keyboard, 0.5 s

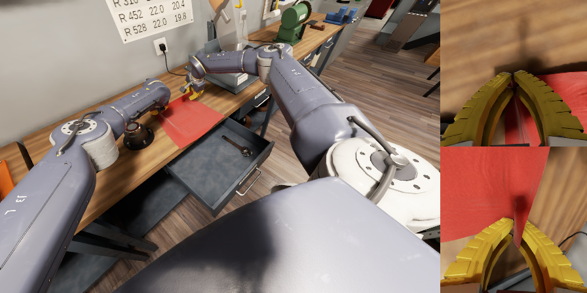R -166 556 798, -33 89 30, -66 -45 60, 0. L -332 557 679, -35 78 51, 83 0 56, 3. Camera 1477, 0 79 61, 100 0 0

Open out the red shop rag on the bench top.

R> r10 w1 z33 L> a9 f1 s9 z58
